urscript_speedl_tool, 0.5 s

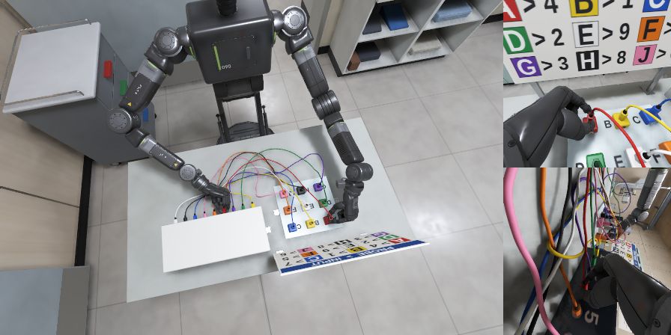R -161 958 177, 16 55 -82, 98 0 19, 2, tips 15 35 124, 16 58 126, 7 45 63, -10 42 56, -22 41 51. L 282 938 139, -51 84 -20, -36 0 93, 1, tips 15 -35 124, 22 -57 127, 6 -45 63, -10 -43 56, -22 -41 51. Base. Camera 1003, -4 93 36, 100 5 0

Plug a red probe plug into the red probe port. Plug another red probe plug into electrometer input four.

speedl(in_tool([-0.008, -0.002, 0.007, 0.00, 0.00, 0.00]), a=5) # right
rq_move(255) # right
set_thumb([0.001, 0.003, -0.002]) # right
set_index([0.001, -0.003, -0.002]) # right
set_middle([0.000, 0.000, 0.000]) # right
set_ring([0.000, 0.000, 0.000]) # right
set_little([0.000, 0.000, 0.000]) # right
speedl(in_tool([-0.001, 0.001, 0.004, 0.00, 0.00, 0.00]), a=5) # left
rq_move(255) # left
set_thumb([0.004, 0.000, -0.001]) # left
set_index([0.000, 0.000, 0.000]) # left
set_middle([0.000, 0.000, 0.000]) # left
set_ring([0.000, 0.000, 0.000]) # left
set_little([0.001, -0.002, -0.002]) # left
set_base([0.000, 0.000, 0.000])
